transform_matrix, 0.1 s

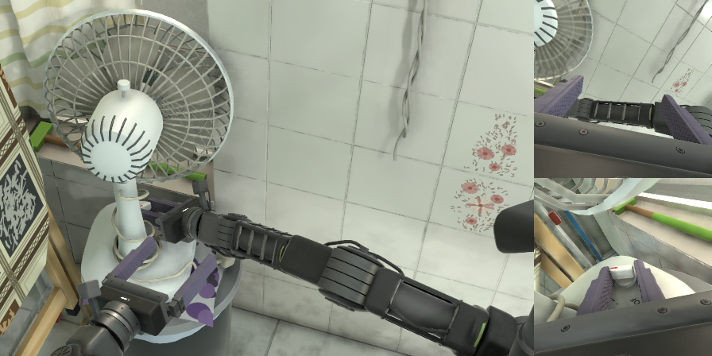R 843 73 474, 88 28 -39, 23 -96 -18, 33. L 486 192 788, 41 -91 -7, -88 -41 25, 110. Camera -283 593 1928, 54 -40 -74, -58 -81 2
right matrix: 0.419 0.226 0.880 0.843 -0.070 -0.958 0.279 0.073 0.906 -0.178 -0.385 0.474; gripper: 0.033
left matrix: 0.257 -0.876 0.408 0.486 0.042 -0.412 -0.910 0.192 0.965 0.251 -0.069 0.788; gripper: 0.110

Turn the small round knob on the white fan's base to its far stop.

right matrix: 0.417 0.229 0.879 0.843 -0.069 -0.957 0.282 0.072 0.906 -0.178 -0.383 0.474; gripper: 0.046
left matrix: 0.257 -0.876 0.409 0.486 0.041 -0.413 -0.910 0.192 0.966 0.251 -0.070 0.788
